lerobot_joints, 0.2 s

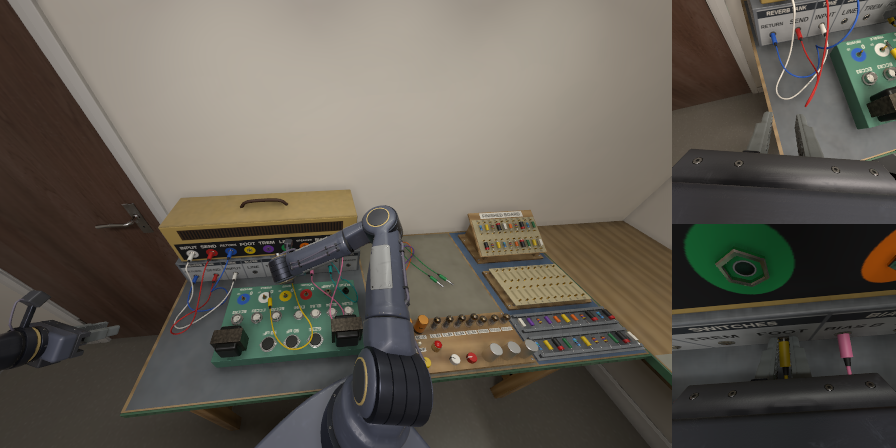R joints 39 64 51 106 -122 70 107, 558 -271 51, 49 -34 -80, -57 -82 0, 13. L joints 54 63 84 86 -64 63 -27, 586 221 205, 35 -49 -80, -81 -59 0, 28. Torso joints 559. Base. Head -40 41. Camera 36 -53 761, 58 -49 -66, -64 -77 0
{"right_j1.pos": 39.2, "right_j2.pos": 63.6, "right_j3.pos": 51.0, "right_j4.pos": 105.8, "right_j5.pos": -122.0, "right_j6.pos": 70.4, "right_j7.pos": 107.0, "right_grip.pos": 12, "left_j1.pos": 53.9, "left_j2.pos": 63.3, "left_j3.pos": 84.1, "left_j4.pos": 86.4, "left_j5.pos": -64.1, "left_j6.pos": 63.0, "left_j7.pos": -27.1, "left_grip.pos": 25, "t1.pos": 558.8, "forward.pos": 0.0, "left.pos": 0.0, "turn_left.pos": 0.0, "pan.pos": -40.0, "tilt.pos": 41.0}

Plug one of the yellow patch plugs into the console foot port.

{"right_j1.pos": 39.2, "right_j2.pos": 63.7, "right_j3.pos": 50.8, "right_j4.pos": 104.3, "right_j5.pos": -122.8, "right_j6.pos": 69.9, "right_j7.pos": 106.3, "right_grip.pos": 0, "left_j1.pos": 53.7, "left_j2.pos": 63.5, "left_j3.pos": 84.0, "left_j4.pos": 86.1, "left_j5.pos": -64.2, "left_j6.pos": 63.1, "left_j7.pos": -27.2, "left_grip.pos": 25, "t1.pos": 558.9, "forward.pos": -0.1, "left.pos": 0.0, "turn_left.pos": 0.0, "pan.pos": -40.0, "tilt.pos": 41.0}
